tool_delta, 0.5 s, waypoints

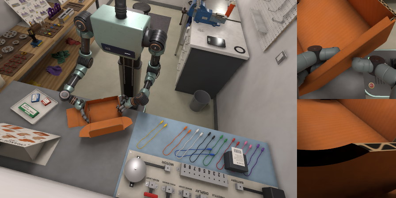R -312 1041 558, 85 48 -23, -26 -1 -97, 126, tips 0 -92 135, 12 89 137, -12 89 138. L -124 992 596, -71 68 16, 29 9 95, 21, tips 0 15 123, 12 -15 129, -12 -32 134. Base. Camera 1914, 8 83 56, 99 -10 0

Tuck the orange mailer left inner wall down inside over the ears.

R497498502500501502500t500501500i500501499m500501499 L495498524501500495483t500493500i500504497m500512496 B500500500
